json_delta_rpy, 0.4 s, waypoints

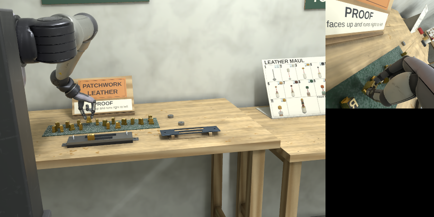R 567 -172 38, 0 0 -100, 24 -97 0, 5, tips 13 26 104, 13 49 105, 6 38 53, -8 35 48. Base. Camera -750 -312 435, 95 -12 -28, -14 -99 -3

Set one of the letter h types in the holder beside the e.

{"arm": {"position": {"x": -15.5, "y": -2.9, "z": 30.0}, "rotation": {"roll": 0.1, "pitch": 0.0, "yaw": 11.4}, "grip": 0.00, "thumb": {"thumb_x": 1.6, "thumb_y": 11.0, "thumb_z": -3.6}, "index": {"index_x": 2.1, "index_y": -10.2, "index_z": -4.1}, "middle": {"middle_x": 0.0, "middle_y": 0.0, "middle_z": -0.2}, "ring": {"ring_x": 0.0, "ring_y": 0.1, "ring_z": -0.2}}}
